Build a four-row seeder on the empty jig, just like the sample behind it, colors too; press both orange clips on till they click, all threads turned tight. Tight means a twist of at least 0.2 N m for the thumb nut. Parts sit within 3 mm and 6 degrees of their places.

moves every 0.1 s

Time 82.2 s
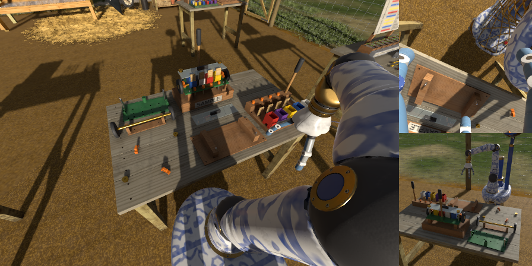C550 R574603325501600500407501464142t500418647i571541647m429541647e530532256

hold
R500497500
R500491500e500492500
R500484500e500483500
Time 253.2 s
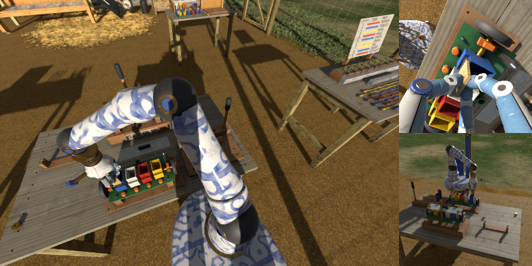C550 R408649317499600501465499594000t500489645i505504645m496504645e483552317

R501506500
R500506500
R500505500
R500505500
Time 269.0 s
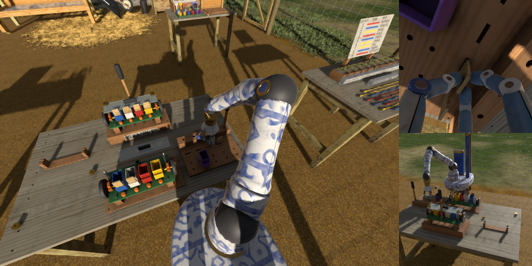C550 R510676385500600501466499594013t500486647i513508646m487507646e544559333

Rt500505500i496498500m504498500
Rt500499500i496498500m502499500
Rt500499500i496497500m499500500
Ri495497500
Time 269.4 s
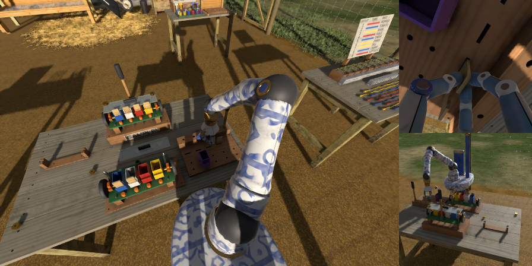C550 R510676385500600501466499594010t500486647i510506647m489507647e544559333

Rt500502499i499499499m501499499
Rt500513493i487492491m515491491
Rt500524486i475485479m528484479
Rt500530480i469480470m533480471
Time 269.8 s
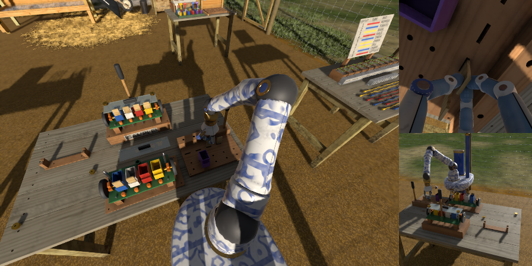C550 R510676385500600501465499594001t500489646i505505645m495505644e544559333

R500498500i471481472m528481474
R500489500t500527481i471481471m529481472
R498478498
R488472490e497484485
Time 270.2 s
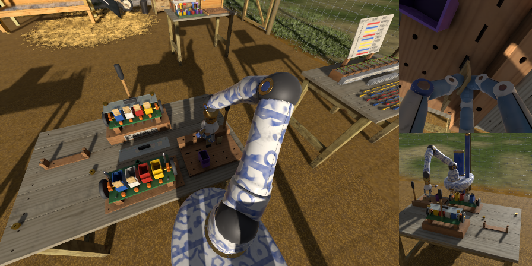C550 R509669384500600502465499594001t500489645i505505644m495505644e544557330

R477470481m528481473e492481482
R468472473
R464475468
R463478465
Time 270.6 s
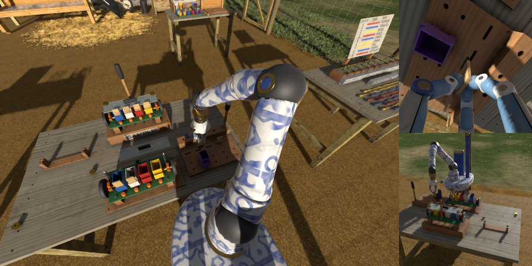C550 R496658373500600502466498594001t500489645i505505644m495505644e538548322

R463479464
R464480462
R465481460e485485478
R466483459
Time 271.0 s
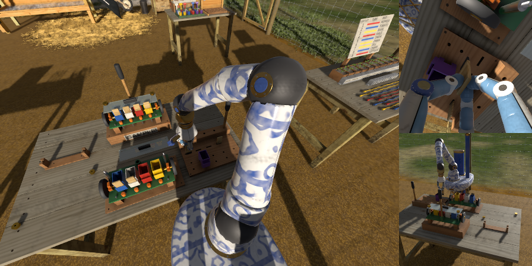C550 R481650357500600502466498594001t500489645i505505644m495505644e530540312

R467485458
R466488458
R464490459
R461492462498499501500
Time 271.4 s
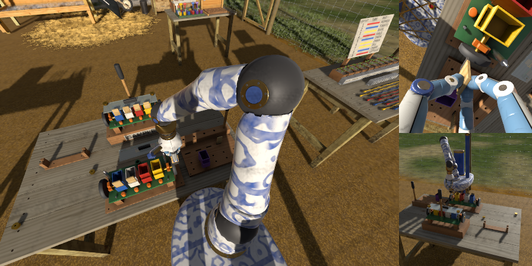C550 R466645340500600502465498594001t500489645i505505644m495505644e522535302

R458496465
R453500471e481507516
R451503478e477512525
R455504486e475513525
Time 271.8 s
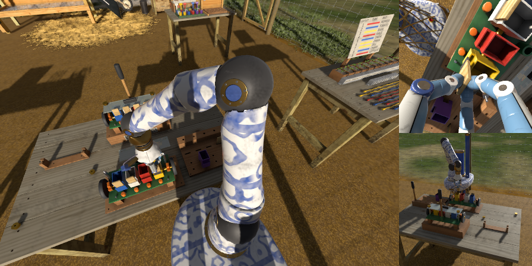C550 R446645328500600500465500594001t500489645i505505644m495505644e513537307

R462504491e476513520
R470503494e481511515
R477503497
R487501499
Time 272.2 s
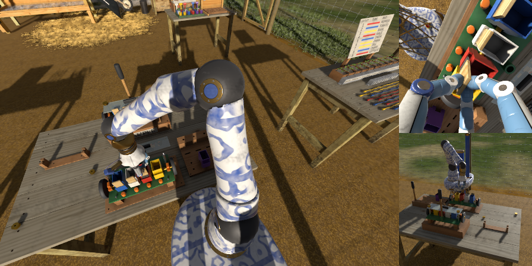C550 R435646326500600500465500594001t500489645i505505644m495505644e505542314

hold
hold
hold
R500501500
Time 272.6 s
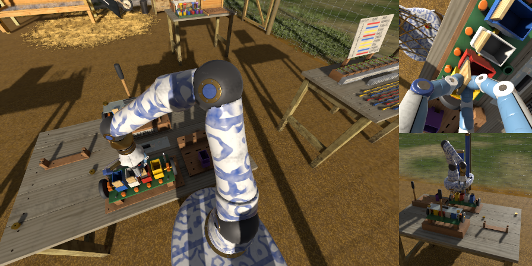C550 R434646326499600500465500594001t500489645i505505644m495505644e504542315

R500502501
R500504502500501500500
R500505503499501499500
R500505501
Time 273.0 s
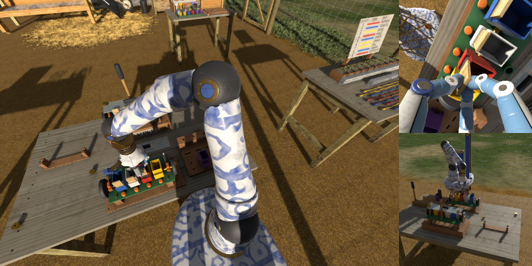C550 R434648327500600499466501594001t500489645i505505644m495505644e503543316

R500505500500500500500
R501505500
R501505500
R500505500
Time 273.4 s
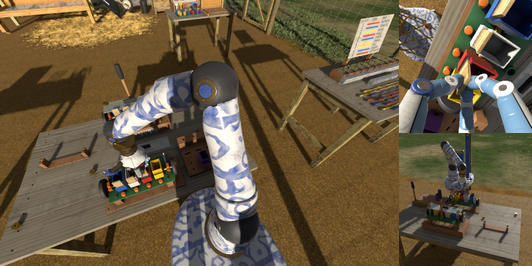C550 R434650327500600499466500594001t500489645i505505644m495505644e503544317

R500505500
R500505500
R500505500
R500505500
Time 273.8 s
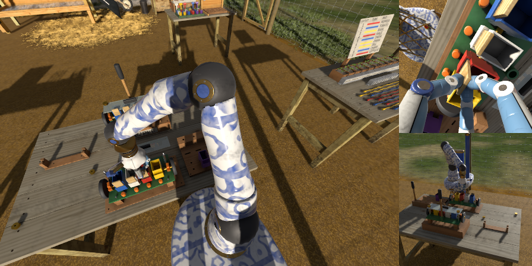C550 R434653327500600500466500594001t500489645i505505644m495505644e502545318

R500505500
R500505500
R500505500
R500505500
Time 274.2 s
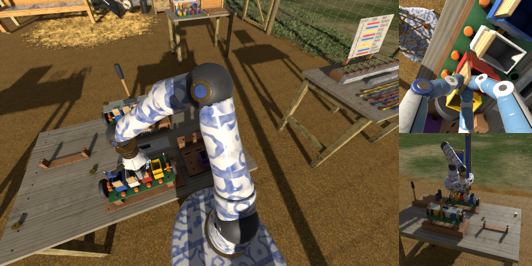C550 R434655327500600500466500594001t500489645i505505644m495505644e501546318

R501506500
R501506500
R500504500
hold
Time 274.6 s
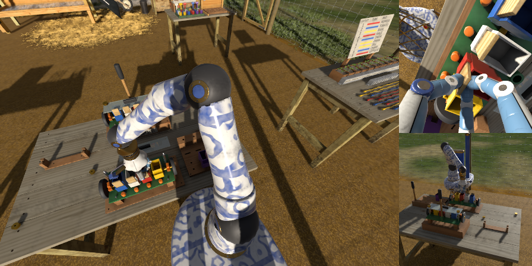C550 R434657327500600500466500594001t500489645i505505644m495505644e500546319

hold
R500500500
hold
Rt500517490i481487485m519488486
R500500500t500503499i496498498m504498498
Rt500499500i501500500m499500500
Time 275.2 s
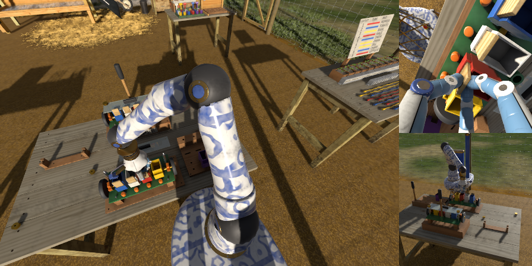C550 R434657327500600500466500594003t500488646i506506645m494506645e500546319

Rt500499500i501501500m499501500
R500500500t500499499i501500499m499500499
Rt500499499i502501499m498501499
R500496500t500494499i507503500m494503500
R501486500t500492500i508503501m492503502
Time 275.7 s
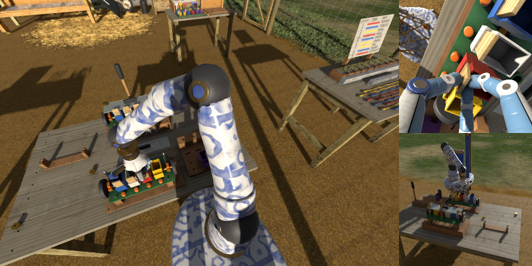C550 R434657327500600500466500594009t500485646i509507645m492507644e500546319

R506479504t500494501i508503502m492502502
R520482513t500498501e521491494
R532489522m497501501e527492496
R540498528e528494497
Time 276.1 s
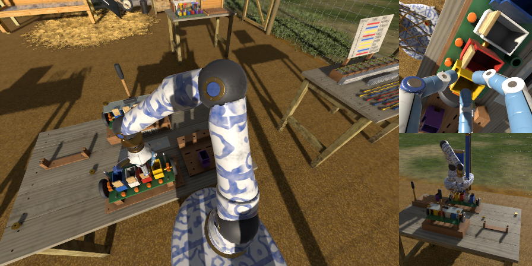C550 R442650332500600500466500594023t500479646i516510646m484509646e508542316

R542504530e526496498
R544507531e525498500
R544508531m499500500e524500501
R544509531e523501503
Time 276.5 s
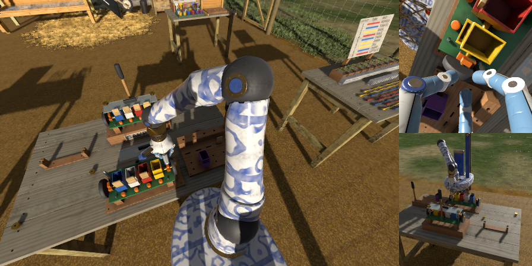C550 R460652345499600500465500594023t500480646i517510646m483510646e519541316

R544510531i501500500e522503504
R544510531e522504506
R544510530e522506506
R543510530e522507507
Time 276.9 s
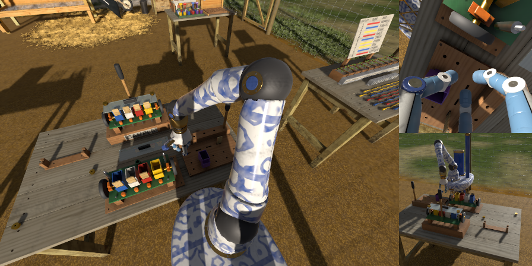C550 R476656356499600499466500594024t500480646i517510646m483510646e529543318

R543510531e522509508
R543510531501500500500e522510508
R544510531e522511508
R544510531e522513509
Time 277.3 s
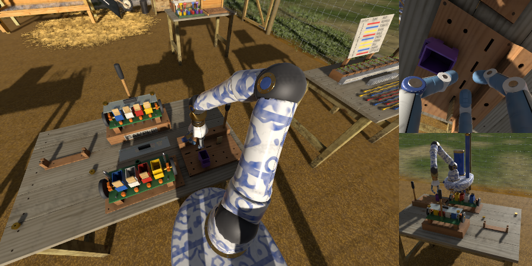C550 R497661370499600500465500594024t500480646i517510646m483510646e539548322

R543510531e522515510
R543511531e522516510
R540510529e519516509
R535509525e516515508
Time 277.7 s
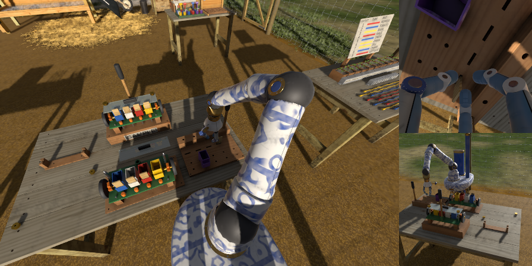C550 R515665383499600500465500594024t500480646i517510646m483510646e548555326

R529507521e513513506
R523505516e510510505
R516503511
R507502506
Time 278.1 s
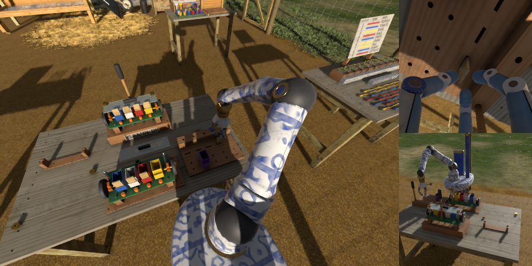C550 R525668390500600500465500594024t500480646i517510646m483510646e553559328

hold
hold
hold
hold
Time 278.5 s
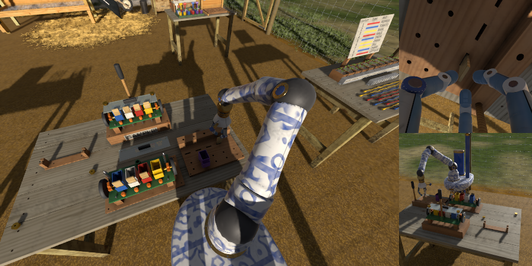C550 R526668390500600500465500594024t500480646i517510646m483510646e553560328

R500507499
R500515499500499500500t500502500i498499500m502499500
R500518500t500505500i496498500m504498500
R500515500
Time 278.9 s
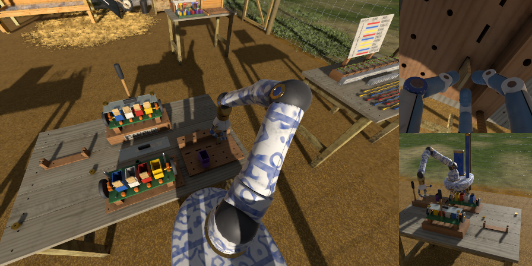C550 R526674390500600500465500594019t500483646i515509647m485509646e553562330

R500508500t500505500i496497500m504498500
R500503499t500505500i496497500m504498500
Rt500505500i496497500m504498500
Rt500505500i496498500m504498500
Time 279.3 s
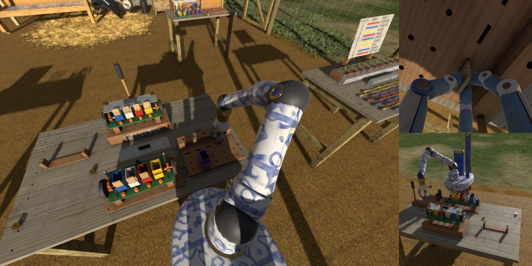C550 R526675390500600500465500594010t500487647i512507647m489507647e553563331

Rt500499500i500500499m504497500
Ri501500500m504497500
Rm505496499
Rt500508497i493496497m506496496
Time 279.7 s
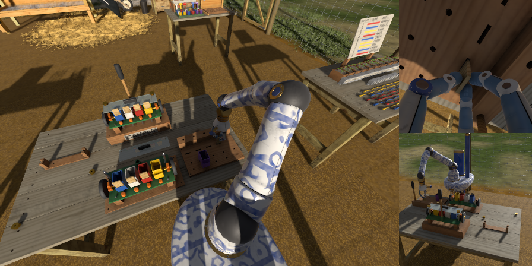C550 R526675390500600500465500594009t500486647i512507647m492505647e553563331

Rt500520490i479488486m518488486
Rt500529482i469482474m528482474
R500498500t500530479i471481472m529480470
R499489500i471481472m529480471
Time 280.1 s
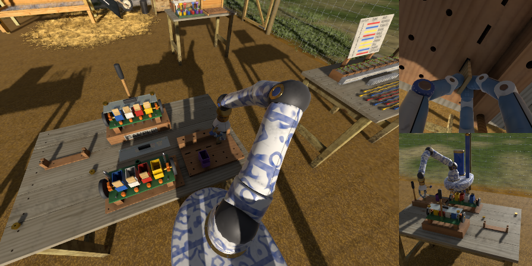C550 R526675390500600500465500594001t500490646i506506644m495505645e553563331

R497478498t500528480m530480470
R488471490
R477468482t500528481
R468470475e486476481
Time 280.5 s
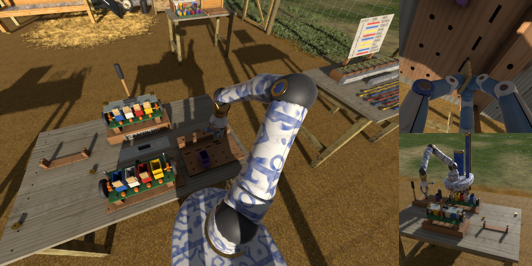C550 R519662385500600501465499594001t500490646i505506644m496506645e550555325

R463474470e484477481
R461477468e481478481
R459479467e479479480
R459480465e479481479
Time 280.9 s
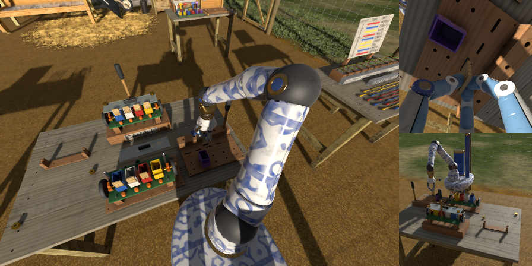C550 R502653372500600501465499594001t500490646i505506644m496506645e542545317

R460482463e480482479
R461485461e480484479
R462489460e480486479
R462492458e480488480
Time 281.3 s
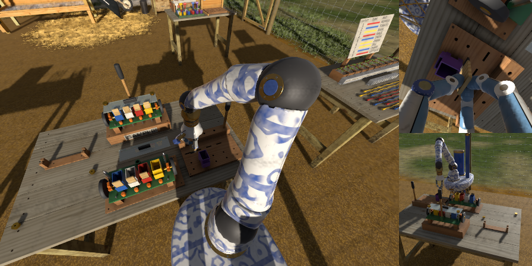C550 R486647356500600501465499594001t500490646i505506644m496506645e533538308

R462494458e480489481
R461496459e481492486
R459497462e482496492
R455498466e482500501
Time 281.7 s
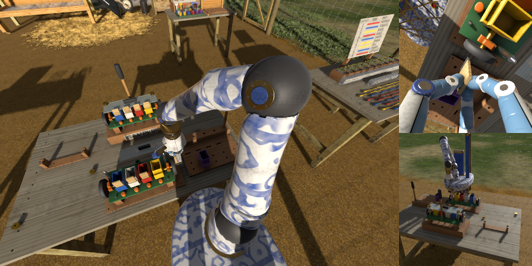C550 R469645340500600501465499594001t500490646i505506644m496506645e524535301

R454499471e482503510
R457501479e482506517
R462502487e483508520
R470502493e486508517
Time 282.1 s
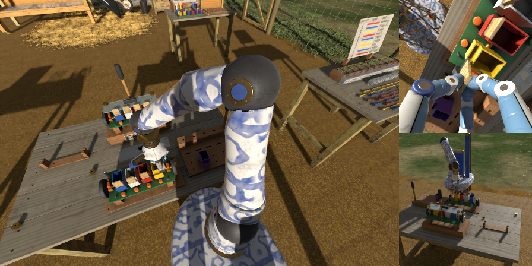C550 R452646332500600500465500594001t500490646i506506644m496506645e516537307

R477501495e488507513
R487500497
hold
hold
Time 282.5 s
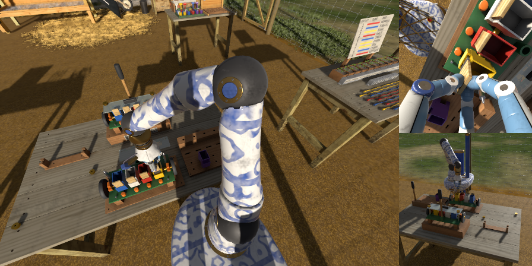C550 R448646331500600500465500594001t500490646i505506644m496506645e513539310

R500500500
hold
R500502501501501500500
R500504501502502500500
R500505501
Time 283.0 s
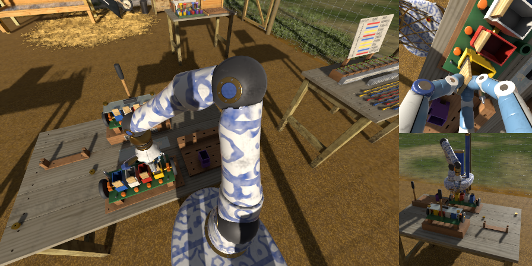C550 R447647331499600501466499594001t500490646i506506644m496506645e512539310

R500505500501501499500
R501505500
R500505500
R500506500
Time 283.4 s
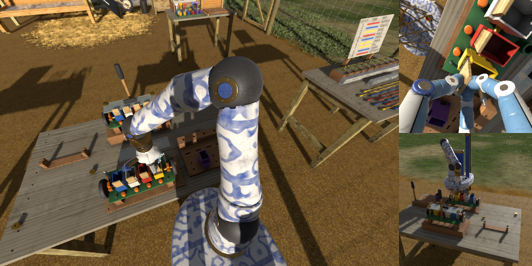C550 R448649331500600502467498594001t500490646i506506644m496506645e511539311

R500506500
R500505500
R500505500
R500505500
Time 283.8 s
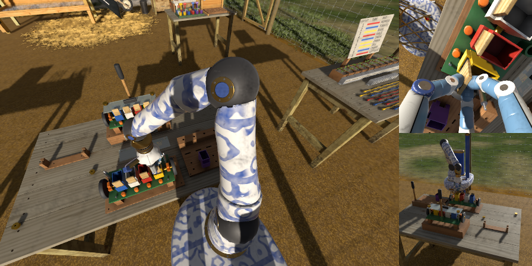C550 R448652331500600502467498594001t500490646i506506644m496506645e510540313

R500505500
R500505500
R500505500
R500505500
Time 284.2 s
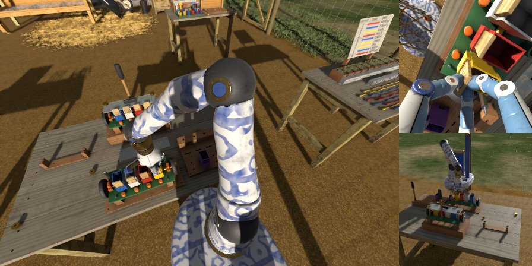C550 R447654331500600502467498594001t500490646i506506644m496506645e509541314

R500505500
R500505500
R500505500
R501504500
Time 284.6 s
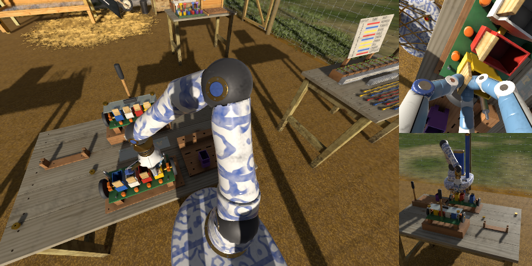C550 R447656331500600502467498594001t500490646i505506644m496506645e508542315

hold
R500500500
hold
hold
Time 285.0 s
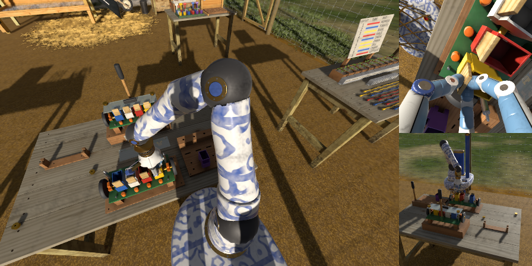C550 R448657331500600502467498594001t500490646i506506644m496506645e508542315

R500501500t500516491i482488487m518488486
Rt500502499i498499499m502499499
Rt500499500i501500500m499500500
Rt500499500i501501500m499501500
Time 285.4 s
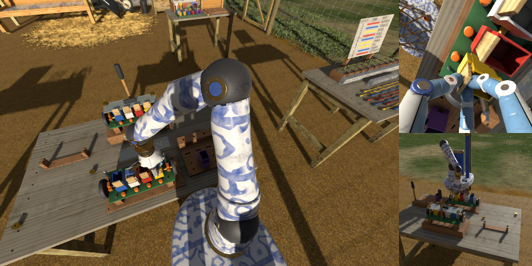C550 R447657331500600502467498594005t500488646i507507645m494507646e508542315

Rt500499499i501500499m499500499
R500499500t500498499i502501499m498501499
R500490500t500493499i506502500m492503500
R499480503t500496500i504501501m494501501
R492479514t500492501i509503502m490503502
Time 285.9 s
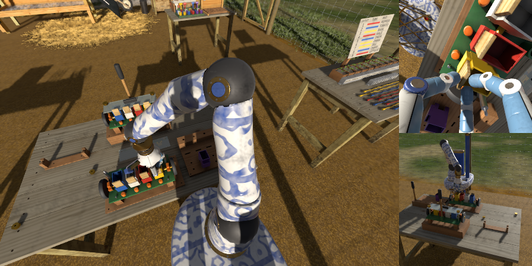C550 R447653332500600502467498594015t500482646i511508645m488509645e509541313

R483486526499499500500t500494501i509503502m491503501e499511518
R477499537
R474510542
R474518541500499500500i502501500
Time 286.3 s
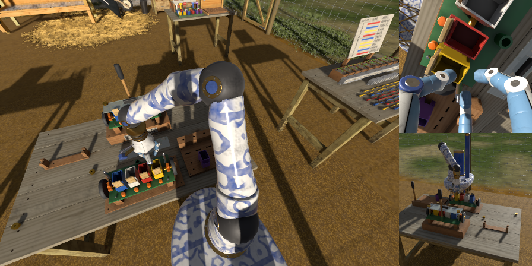C550 R440651343500600501466499594029t500477647i519511646m481511646e506548324

R474523539
R475526539501499501500
R475528538e479537526
R476529537
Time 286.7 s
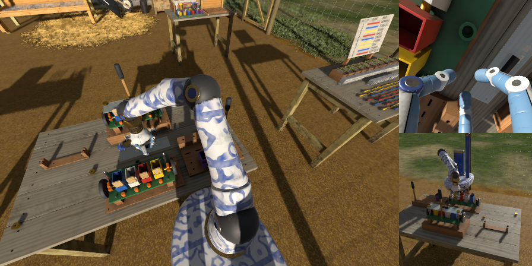C550 R429662362501600500465500594031t500476647i520512646m480512646e496563336

R476530537
R476530535501499501500
R477529534
R481526530
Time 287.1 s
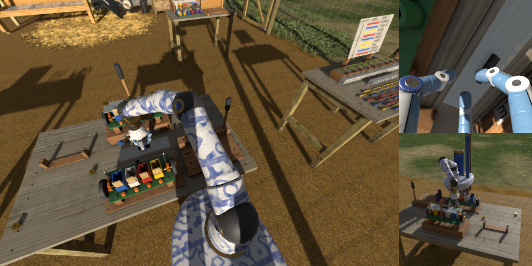C550 R419674377501600500464501593031t500476647i521512646m480512646e486580343

R483521524
R487516518
R490512514501499501500
R494507508
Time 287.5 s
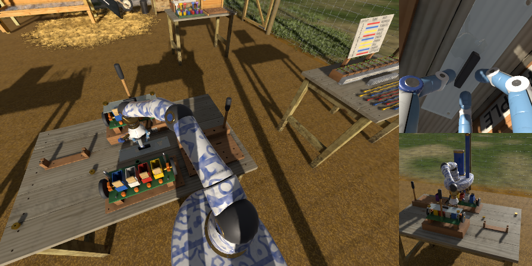C550 R414682385501600500464500593031t500476647i521512646m480512646e479593344

hold
R500500500
hold
R500501500
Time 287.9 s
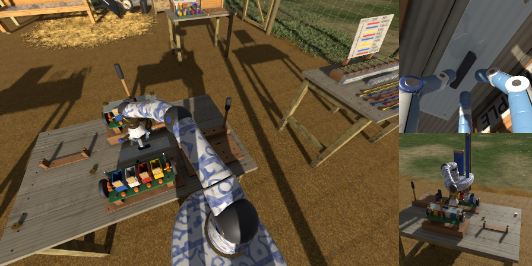C550 R413682386500600501463500593031t500476647i521512646m480512646e478594344

R500509501
R501517501500501500500t500503500i498499500m502499500
R501520501t500505500i496498500m504498500
R500518500
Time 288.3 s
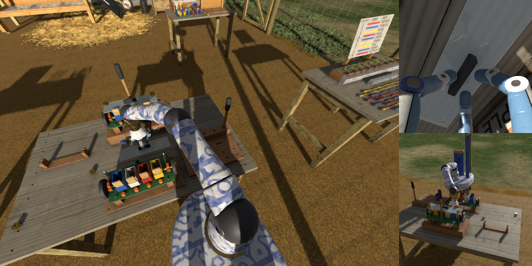C550 R414688386500600500464500593028t500479647i519511646m481511646e477597344

R500511500i496498500m504498500
Rt500499500i496498500m504498500
Ri496498500m504498500
Ri496498500m504498500
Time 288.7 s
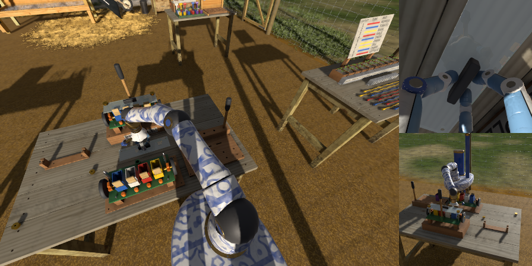C550 R413691387500600501464499593021t500479647i515509647m485509646e477599344

Ri496497500m504497500
Ri496497500m504497500
Ri501500500m504497500
Rm505497500
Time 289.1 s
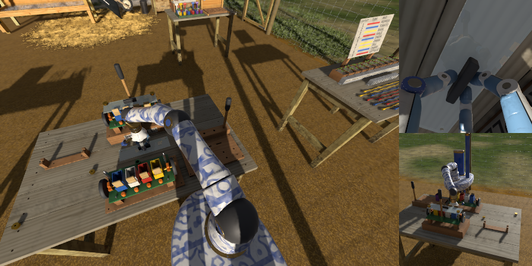C550 R414691387500600501464499593017t500478647i513508647m489507647e477599344

Rm505497500
Rm505496500
Rm506496499
Rt500507497i492496496m509494494
Rt500519491i478488486m521487483
